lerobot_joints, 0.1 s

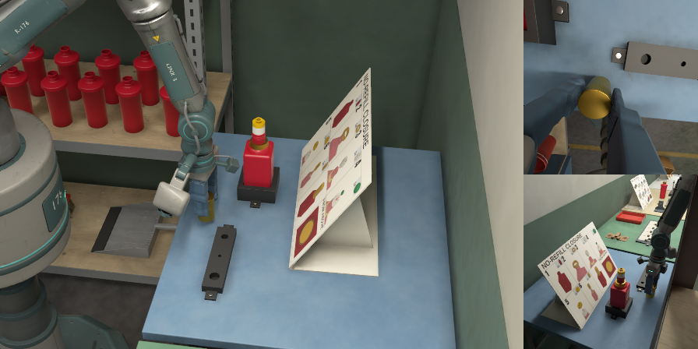R joints 0 45 119 0 17 -162, 492 -3 851, -1 0 -100, -30 -95 0, 39. Torso joints 262. Base. Camera 634 -1204 1955, -1 77 -64, 100 1 0
{"j1.pos": 0.3, "j2.pos": 44.7, "j3.pos": 118.5, "j4.pos": -0.3, "j5.pos": 16.9, "j6.pos": -162.3, "grip.pos": 43, "t1.pos": 261.5, "forward.pos": 0.0, "left.pos": 0.0, "turn_left.pos": 0.0}

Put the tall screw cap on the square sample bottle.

{"j1.pos": -0.8, "j2.pos": 41.0, "j3.pos": 118.1, "j4.pos": -0.2, "j5.pos": 20.9, "j6.pos": -161.3, "grip.pos": 32, "t1.pos": 261.6, "forward.pos": -0.2, "left.pos": 0.0, "turn_left.pos": 0.0}
